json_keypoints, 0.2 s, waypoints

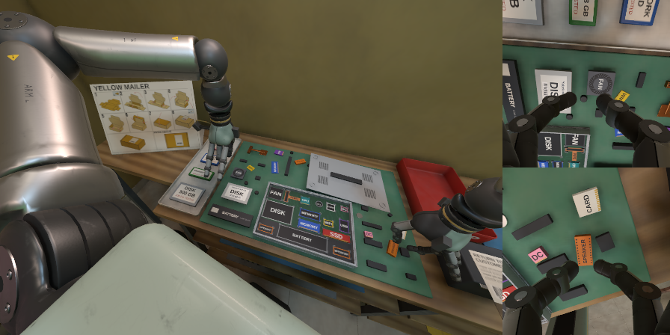R 472 -251 66, 0 2 -100, -15 -99 -2, 15, tips 0 -17 145, 23 103 129, 0 16 147, -23 102 130. L 447 331 134, 0 0 -100, 98 21 0, 21, tips 0 20 145, 23 -102 130, 0 -18 146, -23 -102 130. Base. Head 30 48. Camera 122 40 551, 58 34 -74, 50 -86 0
{"right": {"points": [472.2, -253.1, 185.5, 474.8, -233.5, 65.8, 469.5, -268.5, 65.2], "thumb": [0.0, -17.4, 145.2], "index": [23.0, 102.6, 129.0], "middle": [0.0, 15.7, 146.6], "ring": [-23.0, 102.2, 129.6]}, "left": {"points": [447.0, 331.5, 254.1, 466.6, 335.4, 134.0, 426.9, 327.1, 134.1], "thumb": [0.0, 20.2, 144.7], "index": [23.0, -102.0, 129.8], "middle": [0.0, -18.1, 146.5], "ring": [-23.0, -102.0, 129.8]}, "base": [0.0, 0.0, 0.000], "head": [0.528, 0.833]}

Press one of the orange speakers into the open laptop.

{"right": {"points": [472.5, -253.9, 182.0, 474.8, -233.9, 62.4, 469.7, -269.2, 61.7], "thumb": [0.0, -17.6, 145.2], "index": [23.0, 102.1, 129.3], "middle": [0.0, 15.6, 146.6], "ring": [-23.0, 102.7, 129.5]}, "left": {"points": [447.1, 331.5, 253.9, 466.4, 335.4, 133.9, 427.2, 327.2, 134.0], "thumb": [0.0, 20.0, 144.7], "index": [23.0, -103.5, 129.1], "middle": [0.0, -17.6, 147.0], "ring": [-23.0, -103.5, 129.1]}, "base": [0.0, 0.1, 0.000]}
